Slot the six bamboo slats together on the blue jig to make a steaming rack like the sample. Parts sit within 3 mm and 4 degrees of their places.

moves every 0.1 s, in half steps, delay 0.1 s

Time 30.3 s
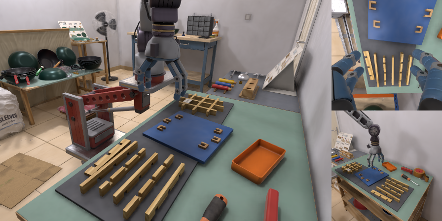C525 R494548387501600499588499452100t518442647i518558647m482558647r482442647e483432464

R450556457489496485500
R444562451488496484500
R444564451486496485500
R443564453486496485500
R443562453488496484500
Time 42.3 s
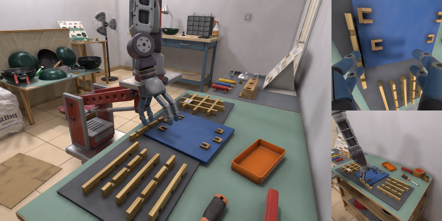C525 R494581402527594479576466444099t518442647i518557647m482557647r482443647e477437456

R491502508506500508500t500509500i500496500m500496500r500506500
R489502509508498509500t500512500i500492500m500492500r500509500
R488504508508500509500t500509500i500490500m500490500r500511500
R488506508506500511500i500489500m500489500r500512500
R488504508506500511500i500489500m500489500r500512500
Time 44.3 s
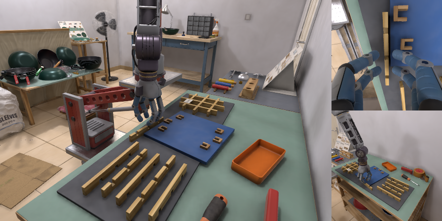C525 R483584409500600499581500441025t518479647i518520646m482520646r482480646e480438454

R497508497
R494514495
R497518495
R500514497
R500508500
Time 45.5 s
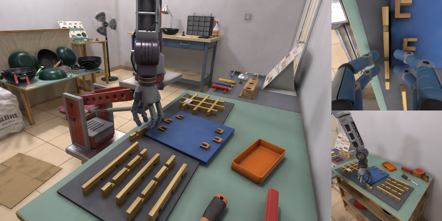C525 R482589408500600499581500441026t518479647i518521647m482521647r482479647e480440450

R500514500t500505500i500495500m500495500r500505500
Rt500505500i500495500m500495500r500505500
R500504500t500505500i500495500m500495500r500505500
Rt500505500i500495500m500495500r500505500
Rt500505500i500494500m500494500r500505500
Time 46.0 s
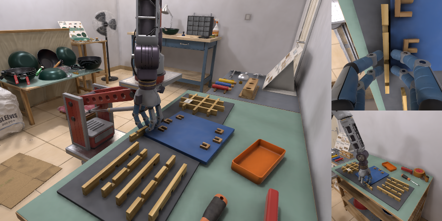C525 R483591408500600499581499441012t518487647i518516647m482516647r482487647e480442447

Rt500505500i500494500m500494500r500505500
Rt500505500i500493499m500493499r500505500
Rt501500500i500497499m500497499r500506500
Rt500505498i500490496m500490496r500507497
R497504503t500512493i500479490m500479490r500517490
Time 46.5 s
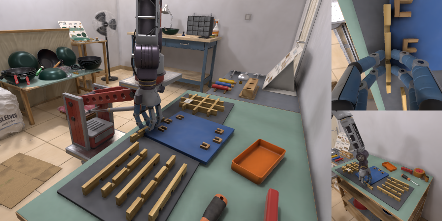C525 R483591408500600499581499441008t518491647i518515648m482515648r482491648e480442448

R500488503t500519490i500469484m500469484r500526484
R503470503502498501500t500520489i500469483m500468483r500528483
R520456504503486500500i500470484m500470484
R542456507501474498500
R556468512501458498500
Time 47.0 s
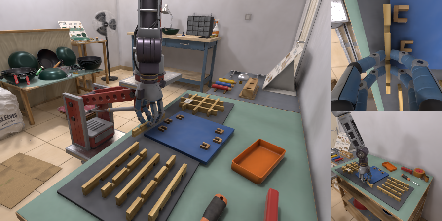C525 R485585409500600500584500446004t518492646i518512647m482512647r482492646e481439452

R560482513501446498500
R562492511501440498500
R565496511501440498500
R565500511503440500500
R563500513504440498500
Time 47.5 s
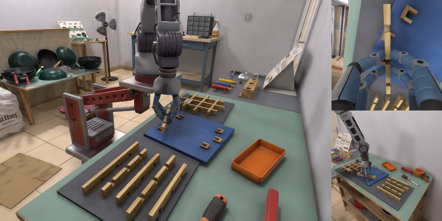C525 R501581412500600501600500492004t518492646i518512647m482512647r482492646e489436457

R563500513504442498500
R563500513501442498500
R565500511501440498500
R563500513503440500500
R563502513503440500500
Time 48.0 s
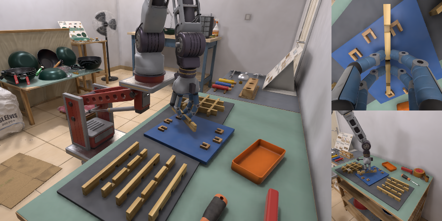C525 R518581415499600503590499544004t518492646i518512647m482512647r482492646e498437458

R563502513503442500500
R557506510503446500500
R547508510502454501500
R527506505500472500500
R510502504
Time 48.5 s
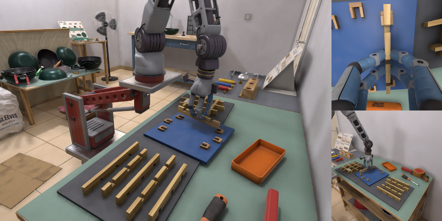C525 R532582418496600504560499580004t518492646i518512647m482512647r482492646e508440459

hold
R500500500
hold
R501506498
R503512497
R503516497
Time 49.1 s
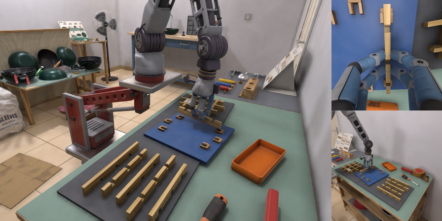C525 R533583418496600504559499581004t518492646i518512647m482512647r482492646e509440459

R501514498
R501512498
R504508498498498499500
R504508498497498495500
R500508500495500493500
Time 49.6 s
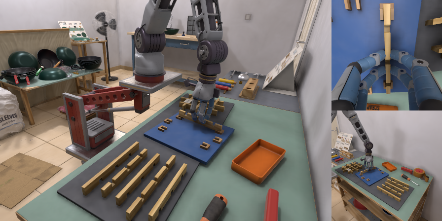C525 R533586418497600503558499581004t518492646i518512647m482512647r482492646e510442456

R498506499
R500502500497500497500
R501500498498500499500
hold
Rt500515492i500477489m500478489r500522488
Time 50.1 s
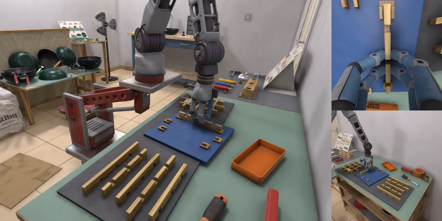C525 R533587418500600501559499581004t518492646i518512647m482512647r482492646e510442456

R501502498t500505498i500492497m500492497r500508497
R501506498t500499500i500501500m500500501r500499500
Rm500501500
Rt500499500
Ri500500499m500500499r500500499
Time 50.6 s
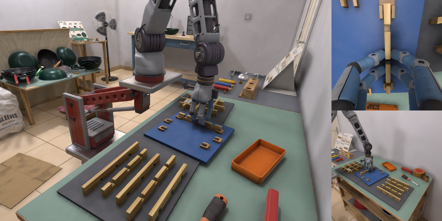C525 R533588418500600501559499581008t518490647i518514647m482514648r482490647e510442456

R500500500t500497499i500502499m500502499r500498499
R500496500t500492499i500506499m500506499r500492499
R500492500t500488500i500510500m500510500r500487500
R500486500i500508500m500508500r500489500
R497478497500502500500t500495501i500504501m500504501r500494501
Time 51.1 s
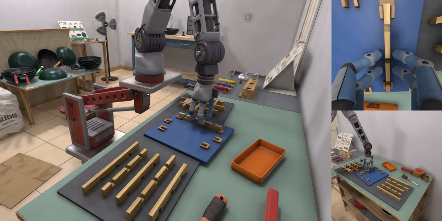C525 R533587418500600501559499581024t518481646i518521646m482521647r482482646e510442456

R489468480500510500500i500499500m500500499
R477462459500520500500i500499500m500499500
R463472430500536500500
R450488408500550500500
R443498395500556500500
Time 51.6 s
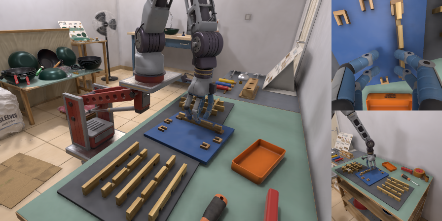C525 R527580407501600501573499568028t518478647i518522647m482522647r482478647e504440457

R442500393499558502500
R443502395499558502500
R443502395499558502500
R443500392499558502500
R443500392499558502500
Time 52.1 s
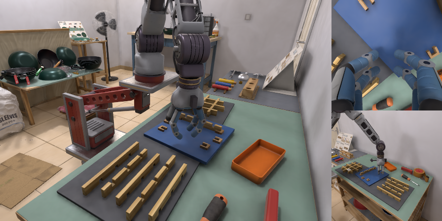C525 R513580380501600501597499523028t518478647i518522646m482522647r482478647e496447444

R443500395499556502500
R443502395499556502500
R445504396499556502500
R448508401499554502500
R458518421499546502500
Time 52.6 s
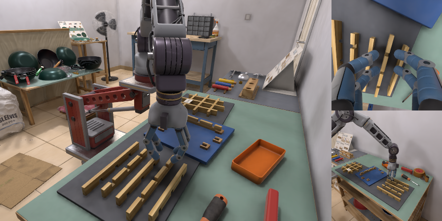C525 R498580352500600501596500473028t518478647i518522646m482522647r482478647e489460429

R469526444497536500500
R484520470497520500500
hold
hold
hold
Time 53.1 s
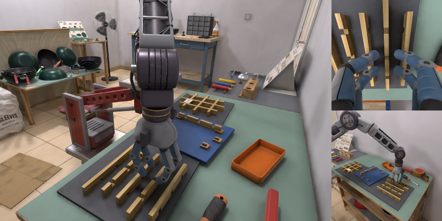C525 R492584342500600500588500453028t518478647i518522646m482522647r482478647e485471422

hold
hold
R502500501
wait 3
R500514500
R500526497
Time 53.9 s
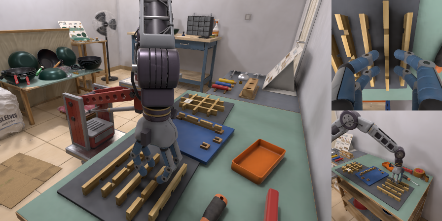C525 R493584343500600499588500453028t518478647i518522646m482522647r482478647e485470422

R500532500
R500526500
R500516500
hold
hold
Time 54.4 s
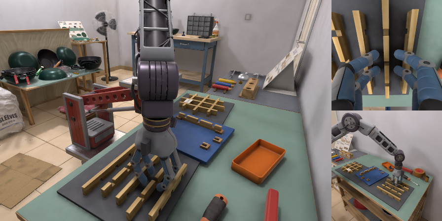C525 R493590342500600500588500453028t518478647i518522646m482522647r482478647e485474420

R500506500t500502500i500499500m500498500r500502500
R500510500t500506500i500495500m500495500r500505500
Rm500495500r500505500
Rt500506500i500495500m500495500r500505500
Rt500506500i500495500m500495500r500505500
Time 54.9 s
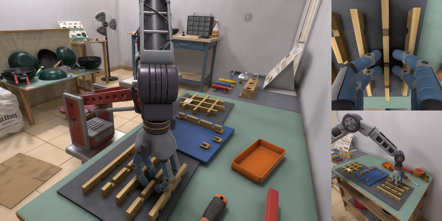C525 R493591342500600499588500453019t518483647i518518647m482518647r482482647e486474420

Rt500506500i500495500m500495500r500505500
Rt500506500i500495500m500495500r500505500
Rt500506500i500495500m500495500r500505500
Rt500501500i500498500m500495500r500505500
Ri500500499m500499500r500505500
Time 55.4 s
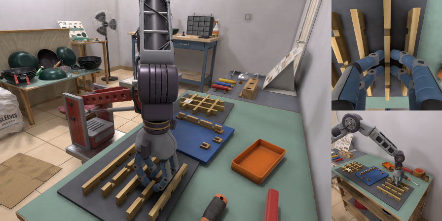C525 R493591342500600499588500453007t518490648i518513647m482513647r482489647e485474420

R500498500t500507497i500493497m500493497r500506497
R500484500t500515493i500482492m500482491r500517491
R502466504t500521489i500472486m500472484r500526485
R508446518500488500500t500521489i500469484m500470483r500528484
R518438537501474498500i500470484
R528448562503460500500
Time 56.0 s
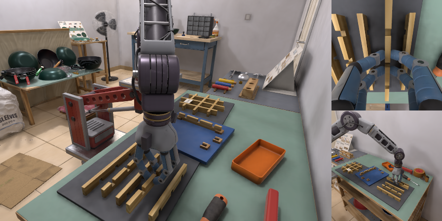C525 R493585344500600499589500455004t518492646i518512646m482511646r482491646e486470422

R538468581503448500500
R545486592503442500500m500472484
R545496592503442500500
R546500593503442500500
R545498595503442500500
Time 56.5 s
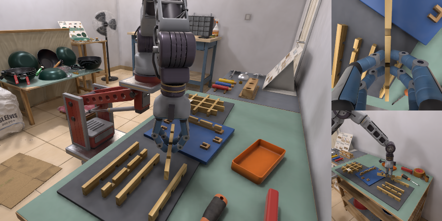C525 R503578364500600501600500498004t518492647i518512646m482511646r482491646e490455435

R543498593503442500500
R545500592503442500500
R545500592503442500500
R543500593504442501500
R543506591504444501500
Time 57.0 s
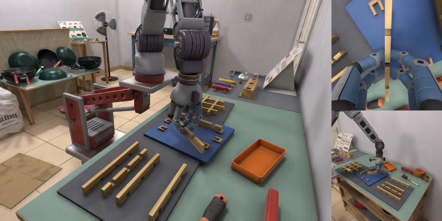C525 R514578388498600502587500549004t518492647i518512646m482511646r482491646e497445447

R541514584503448500500
R530522563503458500500
R517528539502468501500
R508522518502482501500
hold
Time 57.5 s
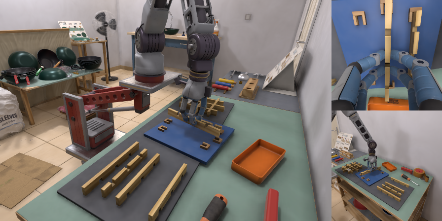C525 R523582406496600503560500580004t518492647i518512646m482511646r482491646e503442454

hold
hold
R498506499502498501500
R497514500502496501500
R497518500
R500516500
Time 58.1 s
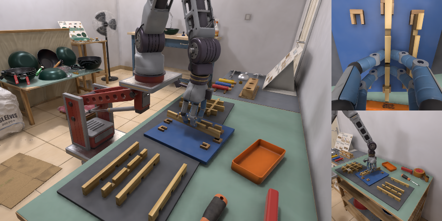C525 R523584407495600504557500582004t518492647i518512646m482511646r482491646e504443452

R503512500
R504508498498500499500
R501508498497500495500
R500510500495500493500
R500506500497500495500
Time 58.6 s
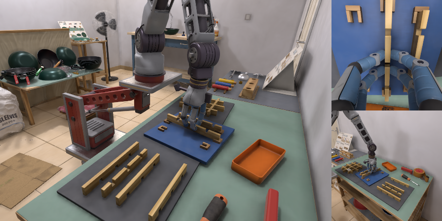C525 R523588407497600503556500583004t519492646i518512646m482511646r482491646e505445450

hold
hold
R501502498t500516492i500477489m500478489r500521489
Rt500505498i500492497m500492497r500508497
R501502498t500499500i500500501m500501500r500500501
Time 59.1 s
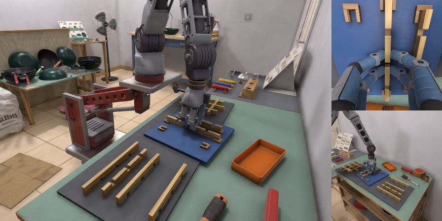C525 R523588407499600501556499583004t519492647i518512646m482511646r482491646e504445450

Ri500501500r500499500
Rt500499500
Ri500500499m500500499r500500499
R500498500t500497499i500502499m500502499r500498499
R500494500t500492499i500507499m500507499r500493499
R500484500t500488500i500510500m500511501r500489500
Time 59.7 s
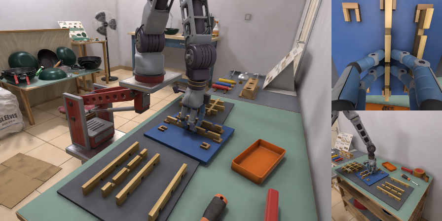C525 R523589407499600501556499583009t519489647i518515647m482513646r482488646e504445450

R498476499500502500500m500509501
R488466487500510500500i500504501m500504501r500495501
R472460471500522500500t500499500i500500501
R451468449500538500500i500498500
R439484433500550500500
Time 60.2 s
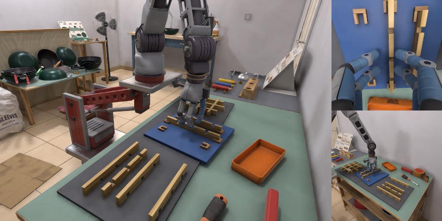C525 R521582404499600501562500578030t519478647i518524647m482522647r482478647e501441453

R431496424500556500500
R430498425499558502500
R430500425499558502500
R430502425499558502500
R430502425497558500500
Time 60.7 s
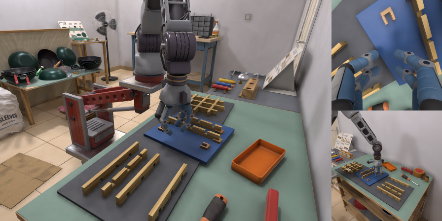C525 R504579386500600501592500540028t519478647i518522647m482522647r482478647e491445445

R430500425497558500500
R430500425499558502500
R431502424499558502500
R430504425499556502500
R433508428499556502500
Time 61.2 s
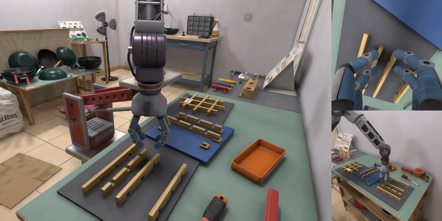C525 R485580366500600500599500489028t519478647i518522647m482522647r482478647e481453435

R445520441499548502500
R462526459499538502500
R479520479499522502500
R494508492
hold
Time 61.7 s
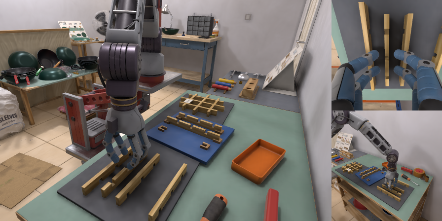C525 R473584353500600500588500453028t519478647i518522647m482522647r482478647e475462427

hold
R500514500t500502500i500498500m500498500r500502500
R501526498t500505500i500495500m500495500r500505500
R501532498t500505500m500495500r500505500
R500526500t500505500i500495500m500495500r500505500
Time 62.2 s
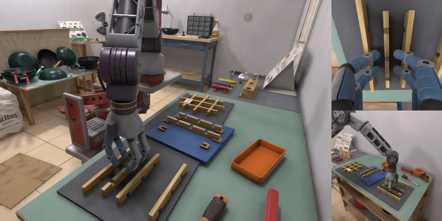C525 R473587353499600500588500453024t519480647i518520647m482521647r482480647e475464426

R500522500t500505500i500495500m500495500r500505500
R500514500t500505500i500495500m500495500r500505500
R500508500t500505500i500495500m500495500r500505500
R500502500t500505500i500495500m500495500r500505500
Rt500505500i500495500m500495500r500505500
